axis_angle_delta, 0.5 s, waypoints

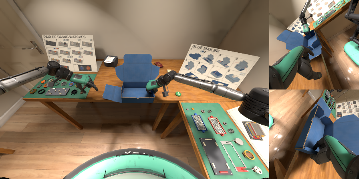R 515 -129 916, 19 -18 -96, 23 96 -14, 0, tips 13 34 124, 19 51 122, 7 46 60, -10 43 56, -22 42 51. L 472 294 992, 0 -17 -99, -9 98 -17, 47, tips 15 -4 124, 15 -89 126, 7 -43 74, -10 -40 66, -22 -40 60. Base. Head 0 48. Camera 84 0 1448, 66 0 -75, 0 -100 0

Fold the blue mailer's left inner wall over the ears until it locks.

right position: -0.1 0.0 -0.6; rotation: 0.45 0.89 0.05 0.6; thumb: 0.4 3.0 -1.3; index: 0.1 -1.7 -0.9; middle: 0.0 -0.1 0.3; ring: 0.0 -0.1 0.0; little: 0.0 0.0 0.0
left position: 0.0 -0.4 -5.3; rotation: 0.83 0.51 0.22 0.2; gripper: 4.7; thumb: 0.0 0.0 0.0; middle: 0.0 0.0 0.0; ring: 0.0 0.0 0.0; little: 0.0 0.0 0.0
base: 0.0 0.0 0.0
